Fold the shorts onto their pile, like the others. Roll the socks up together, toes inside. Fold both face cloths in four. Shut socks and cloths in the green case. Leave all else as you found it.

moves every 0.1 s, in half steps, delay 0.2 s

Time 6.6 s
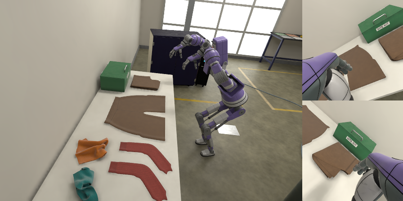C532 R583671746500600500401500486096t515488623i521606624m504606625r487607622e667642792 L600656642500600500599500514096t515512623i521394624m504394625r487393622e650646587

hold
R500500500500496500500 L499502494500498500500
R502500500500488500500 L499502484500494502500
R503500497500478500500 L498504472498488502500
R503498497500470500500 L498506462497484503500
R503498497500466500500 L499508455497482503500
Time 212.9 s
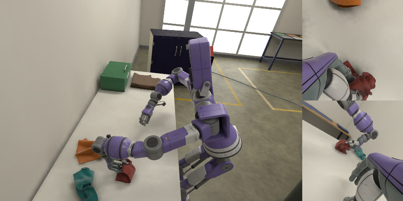C532 R511724526484594470456466417036t515521624i521572625m504572625r487572622e572661614 L485731434591541499541409499008t518472626i522448626m509449626r488451621e520672418

hold
L500502500500500502500
L498504498501498504500
L495508497499498506500
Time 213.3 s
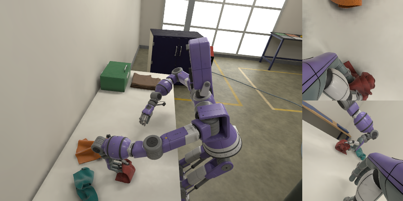C532 R511724526484594470456466417036t515521624i521572625m504572625r487572622e572661614 L484731434591541498541409500008t518472626i521448626m509449626r488451621e520672418

L493508495500498508500
L493508495500498508500
L493506497501498506500
L496506499501498504500
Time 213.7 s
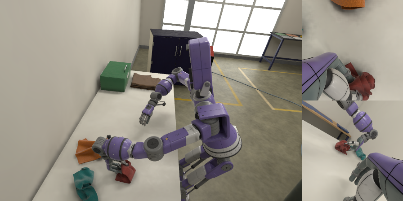C532 R511724526484594470456466417036t515521624i521572625m504572625r487572622e572661614 L483732433589545499545411500008t518472626i521448626m509449626r488451621e521672416

hold
L498502500500500502500
hold
hold
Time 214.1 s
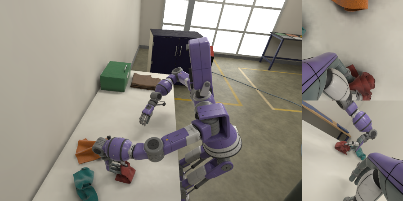C532 R511724526484594470456466417036t515521624i521572625m504572625r487572622e572661614 L482734433588548500548412500008t518472626i521448626m509449626r488451621e521672415

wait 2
L500500498498500502500t502461484i499517492m496511494r500500499
L498498498499500504500t499480493i500501498m496499498r499492500
L496498499499500506500t498501499i501486500m498487500r499480501
L494496501500500508500t499509499i503483499m501483499r500479501
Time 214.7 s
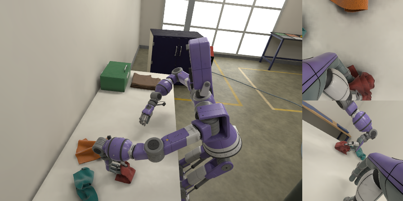C532 R511724526484594470456466417036t515521624i521572625m504572625r487572622e572661614 L482734433587549500549413500009t516471626i518447626m504448626r488451621e522672415

L494496501500500508500t499511499i501484498m500485498r501485500
L496498501502500508500t499509499i501489498m500488498r500493500
L498498498501500506500t500502500i500497500m500496500r500498500
Li500501501
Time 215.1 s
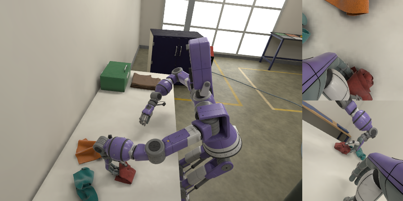C532 R511724526484594470456466417036t515521624i521572625m504572625r487572622e572661614 L481733433584554500554416500036t515479624i521427625m504429625r488428622e523672412

L498500500t500492500i500501501m500500501r500503500
Lt501485497i500504499m500502499
Lt501480495i499508498m500505498
Lt501489498i499506499m500504499r500502500
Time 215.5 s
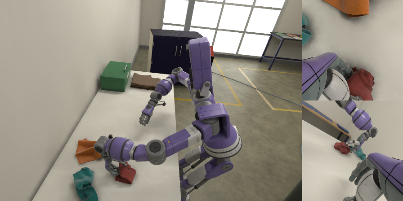C532 R511724526484594470456466417036t515521624i521572625m504572625r487572622e572661614 L480733433583556500556417500035t515476624i521426625m504426625r488429622e523672411

Lt500499500i500501500r500502500
Lt500504502m500500501r500503500
Lm500501501r500503500
L494494501499500504500t500505502i500497501m500498501r500499501
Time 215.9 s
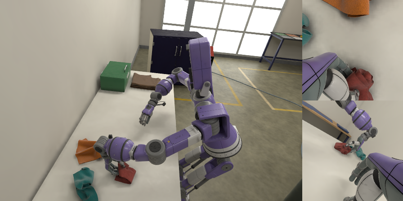C532 R511724526484594470456466417036t515521624i521572625m504572625r487572622e572661614 L480733433583556500556417500019t516465622i521431624m504430624r488431622e523672411

L486488501501500512500t499519504i500486503m500486502r500485502
L478478501500500520500t499533503i500473502m500479502r500475502
L476470501500500529500t500535499i500473499m500476500r500473499e512478463
L480466502501500533500t500523497m500481498r500480498e521476453
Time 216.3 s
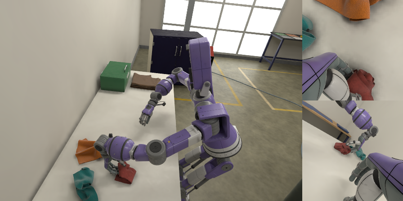C532 R511724526484594470456466417036t515521624i521572625m504572625r487572622e572661614 L478731433579562500562421500055t515485627i521415628m504417627r487418624e524670408

L492464502501500535500r500489498
L502462502501500533500
L507462503501500533500
L509462502501500535500
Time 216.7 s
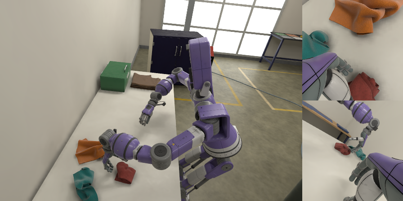C532 R511724526484594470456466417036t515521624i521572625m504572625r487572622e572661614 L475725434564577500577436500094t515508624i521399625m504399625r487398622e528667400

L511464502501502535500
L513470501501502533500
L513476501501500533500
L516482501501500533500
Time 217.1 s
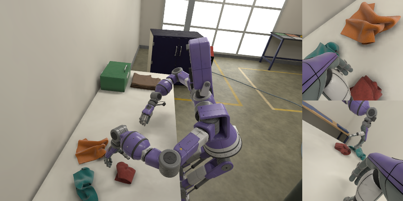C532 R511724526484594470456466417036t515521624i521572625m504572625r487572622e572661614 L476718434542591499591458499095t515508624i521398625m504398625r487398622e536664389

L525486501501502533500
L535488499501504533500
L542492497503504532500
L547494498502502530500
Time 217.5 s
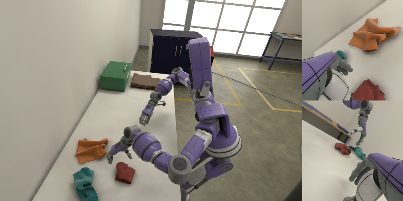C532 R511724526484594470456466417036t515521624i521572625m504572625r487572622e572661614 L479714434519598499598481498095t515508624i521398625m504398625r487398622e546663381

L547496498501502526500
L540496498501502522500
L530500498501502516500
L518500498502502510500
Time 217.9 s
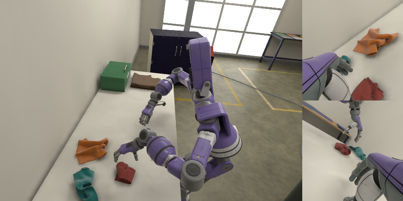C532 R511724526484594470456466417036t515521624i521572625m504572625r487572622e572661614 L487713434498600500600502496095t515508624i521398625m504398625r487398622e558661374

L508500498
hold
hold
hold
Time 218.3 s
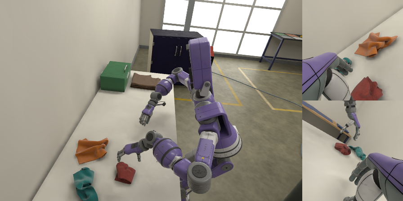C532 R511724526484594470456466417036t515521624i521572625m504572625r487572622e572661614 L491713434491600501599509495095t515508624i521398625m504398625r487398622e564660371

L493504497t500494500i500506500m500506500r500504500
L485508495
L476514495500502500500t500497500i500503500m500501500r500505500
L472518492500504498500t500491501i500505500m500503500
L472520492500504498500t500499500i500501500m500502500
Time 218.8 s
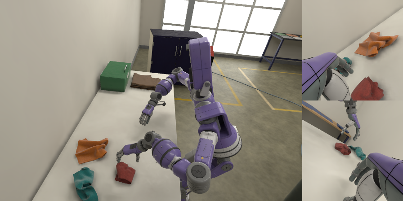C532 R511724526484594470456466417036t515521624i521572625m504572625r487572622e572661614 L488714433492600501600508495084t515503624i521404625m504403625r487401622e564661371

L471522490500504500500r500501500e487504507
L476526493500504500500i500498500e487504507
L480528494500504500500e489506506
L487532497
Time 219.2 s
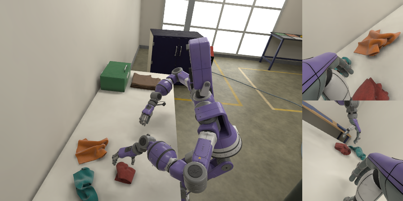C532 R511724526484594470456466417036t515521624i521572625m504572625r487572622e572661614 L483718431493600501599507492081t515501624i521405625m504405625r488404622e561662372

L493536497500502500500
L498538498
L498536500
L500536500
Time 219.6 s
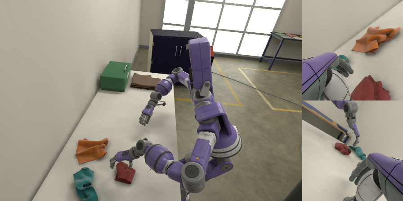C532 R511724526484594470456466417036t515521624i521572625m504572625r487572622e572661614 L480726430493600501599507490082t515501624i521405625m504405625r488404622e559664374

L500536500
L500534500
L500530500
L500522500
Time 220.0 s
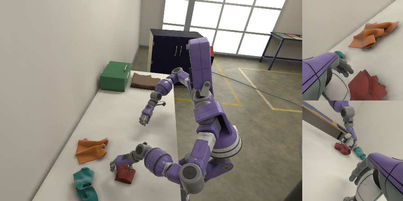C532 R511724526484594470456466417036t515521624i521572625m504572625r487572622e572661614 L480733430493600501599507490082t515502624i521405625m504405625r488404622e559667375

L500516500
hold
hold
hold
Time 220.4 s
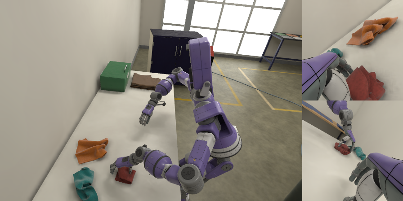C532 R511724526484594470456466417036t515521624i521572625m504572625r487572622e572661614 L480737430493600501599507490082t515502624i521405625m504405625r488404622e558669375

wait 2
Lt500496500i500503500m500504500r500503500
Lt500490500i500509500m500509500r500509500
Lt500487500i500512500m500512500r500512500
Lt500488500i500512500m500512500r500512500
Lt500489500i500512500m500512500r500512500
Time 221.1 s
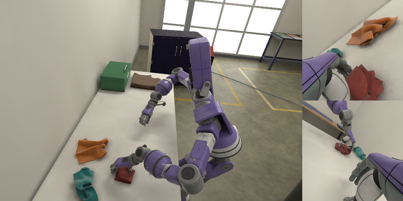C532 R511724526484594470456466417036t515521624i521572625m504572625r487572622e572661614 L480737431493600501599507490069t515496624i521411625m504411625r488410622e558669375

Lt500489500i500512500m500512500r500512500
Lt500490500i500512500m500512500r500512500
Lt500491500i500512500m500512500r500512500
Lt500490500i500506500m500505500r500505500
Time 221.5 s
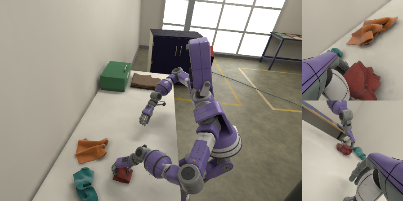C532 R511724526484594470456466417036t515521624i521572625m504572625r487572622e572661614 L480737431493600501599507490040t515482624i521427626m504427625r488426622e558669375

Lt500490500i500506500m500505500r500505500
Lt501492498i500507498m500503499r500507500
Lt503479493i499516495m500509497r500509500
Lt504468486i499522492m500512496r500507500
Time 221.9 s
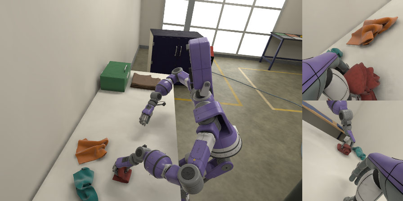C532 R511724526484594470456466417036t515521624i521572625m504572625r487572622e572661614 L480737431493600501599507490022t514473625i521435626m504436625r488436622e558669375

Lt504472489i499517494
L502502500t504476490m500507498
Lt503482494i500511497m500505499r500503499
Lt502490498i500507499m500503500
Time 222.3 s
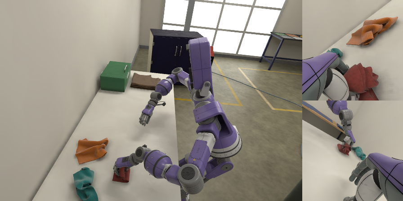C532 R511724526484594470456466417036t515521624i521572625m504572625r487572622e572661614 L480737431493600501599507490010t514467623i520442624m504442624r487443622e558669375

Lt502493499i500506499r500503500
L502500500t501500500i500502500m500502500r500503500
Lt501499500r500503500
hold
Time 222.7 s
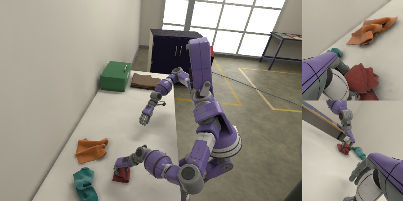C532 R511724526484594470456466417036t515521624i521572625m504572625r487572622e572661614 L480737431493600501599507490013t514470624i521442625m504442625r487446622e559669375

Lm500501500
L502502500
hold
hold
hold
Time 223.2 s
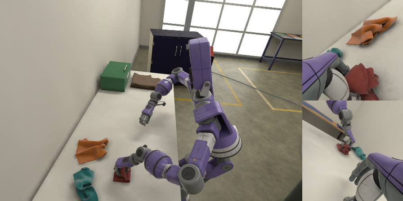C532 R511724526484594470456466417036t515521624i521572625m504572625r487572622e572661614 L481737431493600501599507490016t515472625i521441626m504442625r487448622e559669375

L502500498
hold
L502502500
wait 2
L502500500
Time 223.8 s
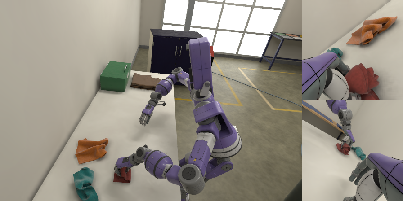C532 R511724526484594470456466417036t515521624i521572625m504572625r487572622e572661614 L481737430493600501599507490016t515472625i521441626m504442625r487448622e559669375

hold
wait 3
Lt500493499i500504499m500502500
L500500500500500498500t502482495i500510497m500505498
L500498500t503470489i499517493m501509496
